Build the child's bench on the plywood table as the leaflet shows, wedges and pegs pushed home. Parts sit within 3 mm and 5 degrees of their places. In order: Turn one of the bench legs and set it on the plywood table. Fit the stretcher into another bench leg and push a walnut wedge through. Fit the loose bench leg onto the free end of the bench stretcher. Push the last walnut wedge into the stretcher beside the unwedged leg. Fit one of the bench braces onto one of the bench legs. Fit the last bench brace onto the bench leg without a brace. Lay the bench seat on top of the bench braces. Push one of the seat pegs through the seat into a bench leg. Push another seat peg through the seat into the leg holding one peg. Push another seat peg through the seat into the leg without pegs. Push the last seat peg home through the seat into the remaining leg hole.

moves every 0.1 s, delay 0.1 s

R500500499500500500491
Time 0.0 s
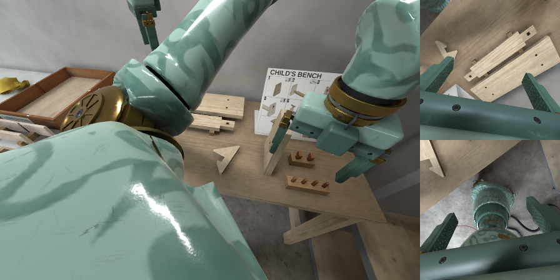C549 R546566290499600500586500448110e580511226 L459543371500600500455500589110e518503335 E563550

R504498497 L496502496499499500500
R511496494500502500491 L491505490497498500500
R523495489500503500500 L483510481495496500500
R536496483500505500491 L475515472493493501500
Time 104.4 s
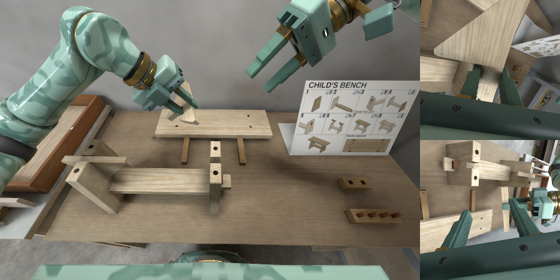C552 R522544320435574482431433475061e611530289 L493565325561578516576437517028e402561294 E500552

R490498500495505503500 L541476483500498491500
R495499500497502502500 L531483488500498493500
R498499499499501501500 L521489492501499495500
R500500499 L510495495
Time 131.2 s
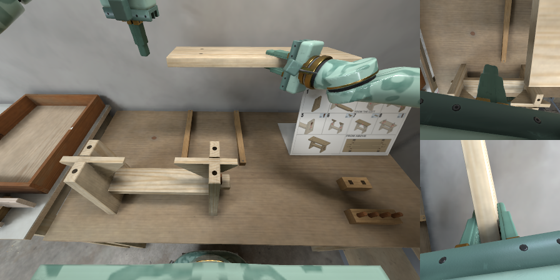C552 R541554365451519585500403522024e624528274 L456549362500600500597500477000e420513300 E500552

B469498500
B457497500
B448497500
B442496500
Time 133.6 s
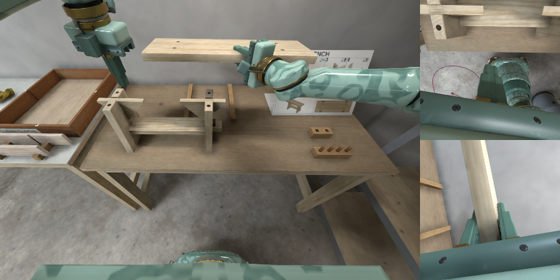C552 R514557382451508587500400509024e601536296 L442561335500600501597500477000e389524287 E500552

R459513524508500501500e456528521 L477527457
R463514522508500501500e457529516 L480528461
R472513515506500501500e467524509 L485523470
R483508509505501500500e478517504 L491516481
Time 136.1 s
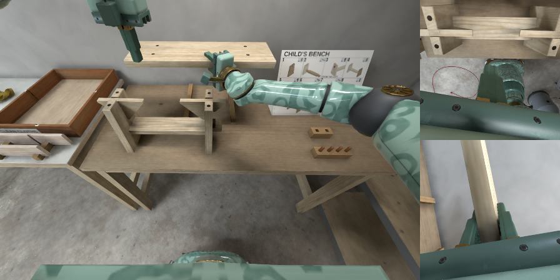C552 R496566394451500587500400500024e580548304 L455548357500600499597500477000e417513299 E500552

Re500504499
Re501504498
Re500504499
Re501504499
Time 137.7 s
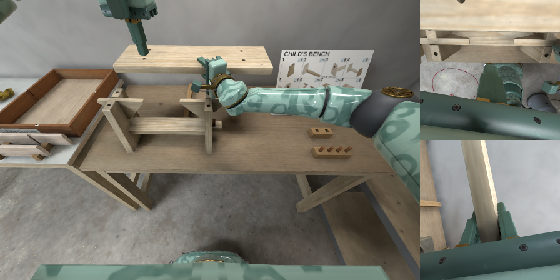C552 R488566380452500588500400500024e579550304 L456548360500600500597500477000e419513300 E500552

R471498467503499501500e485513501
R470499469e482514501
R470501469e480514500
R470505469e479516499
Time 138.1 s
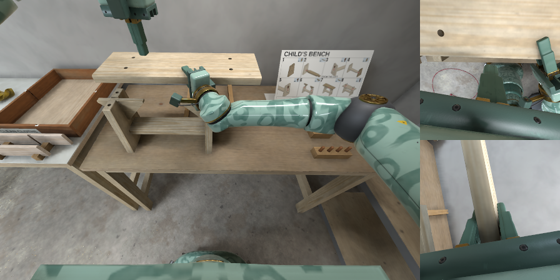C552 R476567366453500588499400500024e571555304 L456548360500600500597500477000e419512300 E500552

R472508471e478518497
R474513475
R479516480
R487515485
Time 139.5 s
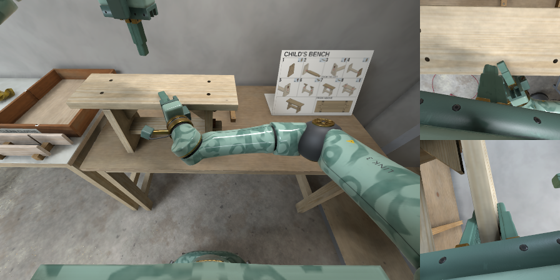C552 R461578352452500588500400500024e560567301 L456548360500600500597500477000e419513300 E500552

R500506498502500501500
R500504498
R500501499
hold
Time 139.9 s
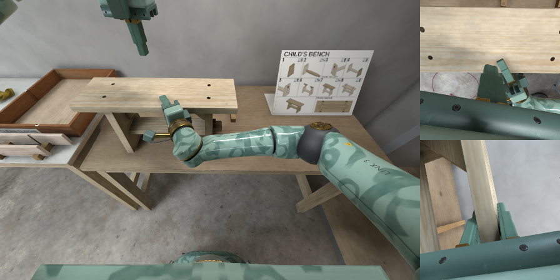C552 R461582352452500587500400500024e559569301 L456548360500600500597500477000e419513300 E500552

hold
R501496498
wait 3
R500497499
R500498498
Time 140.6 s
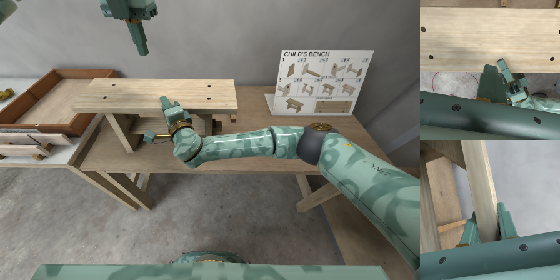C552 R462582352452500588500400500024e560569301 L456548360500600500597500477000e419513300 E500552

R500499498
R500500498
R500501499
R501501499e500498501
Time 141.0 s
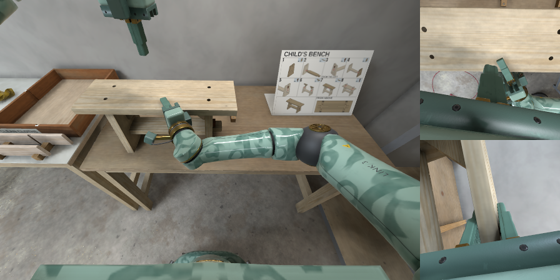C552 R461584352452500588500400500024e559570300 L456548360500600500597500477000e419513300 E500552

R501500499e500497501
R500499499
R500500498
hold
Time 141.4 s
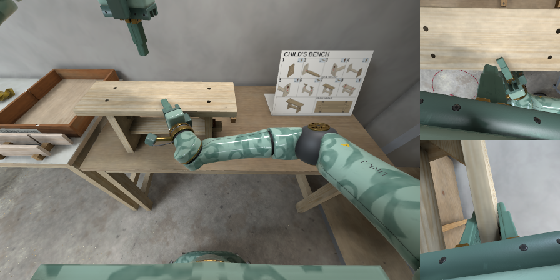C552 R461585352452500588499400500024e559569301 L456548360500600500597500477000e419513300 E500552

R500499498502500501500
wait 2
R501498499 L494499493500500500512
R501497499 L486498485500500500523
L476497474
R500497498500500500522 L469497466500500500512
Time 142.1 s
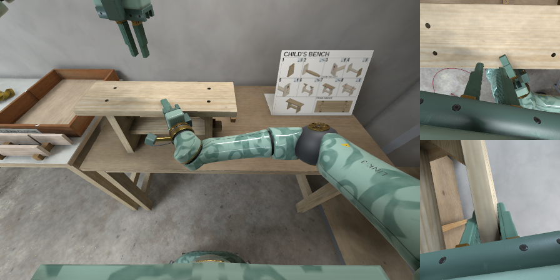C552 R462585352452500588500400500024e559569301 L452548356500600500597500477023e409513297 E500552

L464497461
R501498498 L462497459500500500512
R505500495 L461497458
R509500489 L461498459499500500511
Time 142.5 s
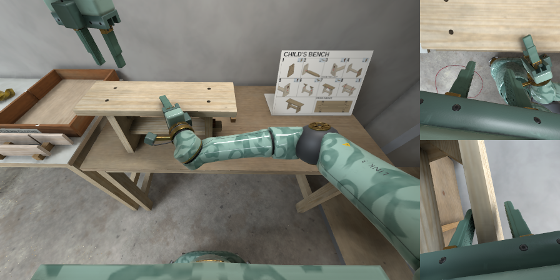C552 R462584352452501588500400500046e560569301 L436547340500600501597501477047e389515284 E500552

R516500481 L461497459
R523500474 L461497458499500500512
R528501471 L461497458
R530503471501500500496 L461498459499500500507
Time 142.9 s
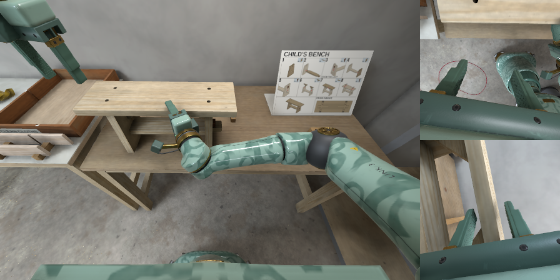C552 R470585343452501587499400500046e570573298 L419546322500600501597500477070e374517266 E500552

R534510476e532507490 L462498461
R538516483e535504489 L465498463
R542521488e539503486 L474498471
R544524490500500500495e539502483 L483498481
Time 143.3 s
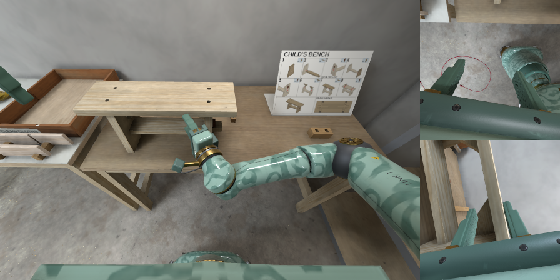C552 R485589333451500587499400500042e585576293 L403545306500600501597500477077e366522249 E500552

R546526491e539500481 L492499491
R546527491e537498480
R545526492e534496480
R545526492500500500496e532495479
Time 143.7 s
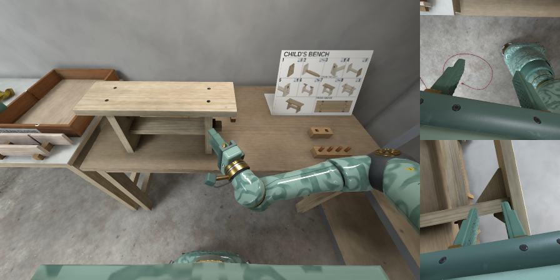C552 R505601329451500587499400500037e602575285 L400545302500600501597500477077e365523247 E500552

R542524492e528495479
R539522492e524496480
R530517494e517497485
R519511496e510498491
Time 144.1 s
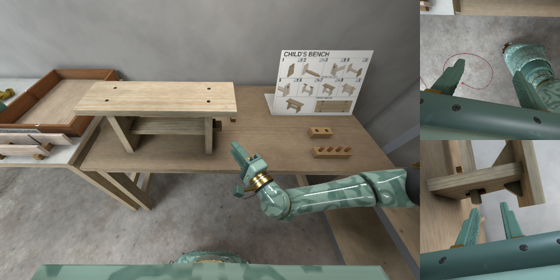C552 R523611326451500587499400500033e612573276 L400545302500600501597500477077e365523247 E500552

R510505498e504499496
hold
hold
hold
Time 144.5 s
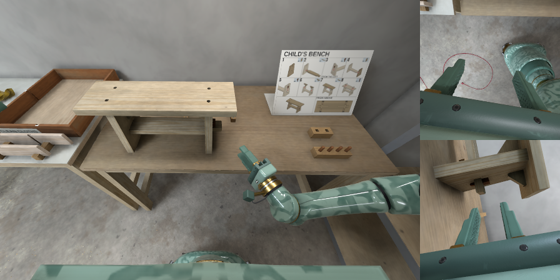C552 R527613325451500587500400500033e614572275 L400544302500600501597500477077e365523247 E500552

R500500500
hold
R500500501501500499500
R501500503501499497500
R502500505502498494500e503496499
R503500508504497490500e504495498
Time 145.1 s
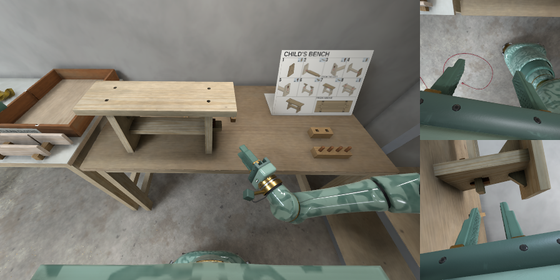C552 R527613327450501587495400498033e614571275 L400544302500600501597500477077e365523247 E500552

R504501511506496487500e505492499
R506502513507495483500e506490500
R509502516508494480500e508488499
R512503518509492477500e509486498
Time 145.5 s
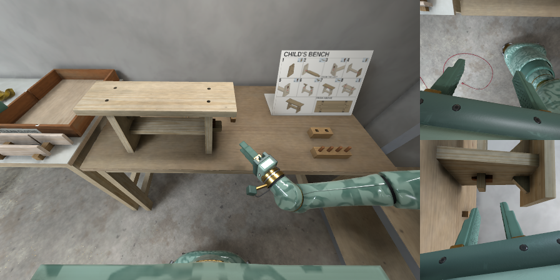C552 R530614333444505583471405486033e617567275 L400545302500600501597500477077e365523247 E500552

R515503519510491473500e510484497
R519504521512491469500e511483496
R524504523513490467500e511483495
R531505524513489464500e512481494
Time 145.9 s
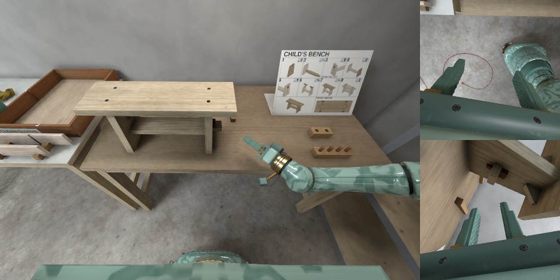C552 R537616342438517576437431464033e621560274 L400545302500600501597500477077e365523247 E500552

R539505523512488462500e512480492
R546504522511488460500e512480490
R554503521510488458500e512481489
R563502519509487457500e512481487
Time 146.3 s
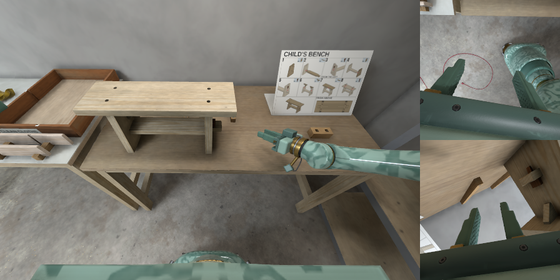C552 R557618352442541570420485442033e626552270 L400544302500600501597500477077e365523247 E500552

R572499516507486456500e511481486
R578496510503487457500e510483486
R585492504500487458500
R589488497496488461500
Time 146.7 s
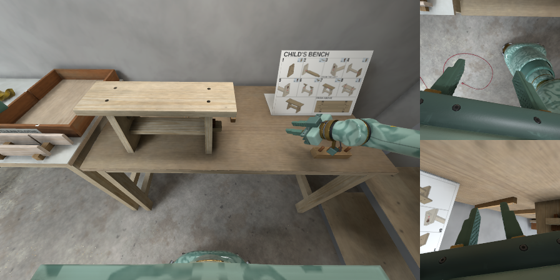C552 R591617358464568564442537427033e631544263 L400545302500600501597500477077e365523247 E500552

R591484489493488463500
R590481480490489466500
R587478471487491471500
R581476464484492476500
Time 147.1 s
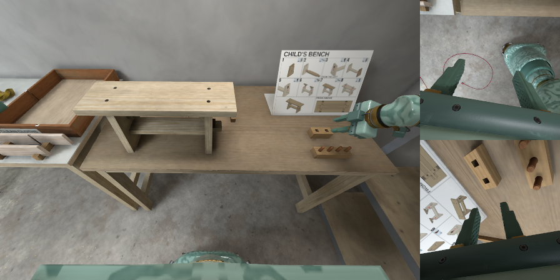C552 R630609350494587549478547415033e635538254 L400545302500600501597500477077e365523247 E500552

R571476458483493481500
R562477453483495486500
R553478451484496491500
R545480450484496495500
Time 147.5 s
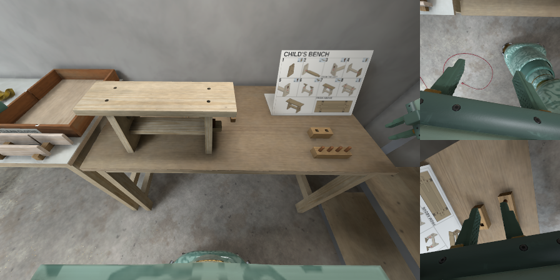C552 R659598331511596528495528404033e637536245 L400545302500600501597500477077e365523247 E500552

R535482451485497498500
R526484454487497501500
R519486459489498503500
R514488464491499504500
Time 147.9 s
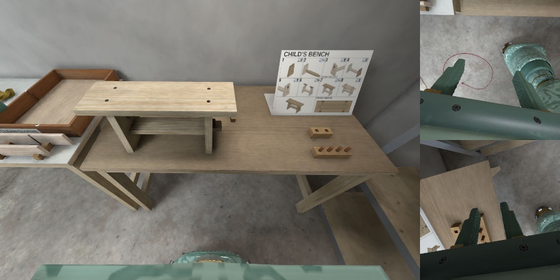C552 R672591311510599509499510400033e638536239 L400545302500600501597500477077e365523247 E500552

R509491469493499505500
R505493475495499505500
R503495480496499505500
R501496485497499504500
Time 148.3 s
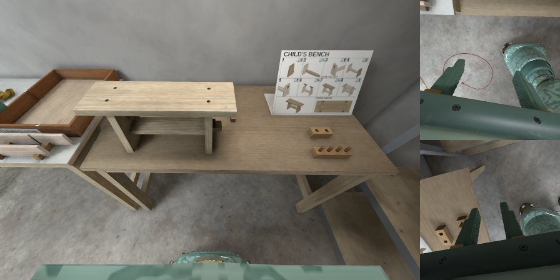C552 R675587299502600502500502400033e639537235 L400545302500600501597500477077e365523247 E500552

R500497491
R500498496499500501500
hold
R500500500
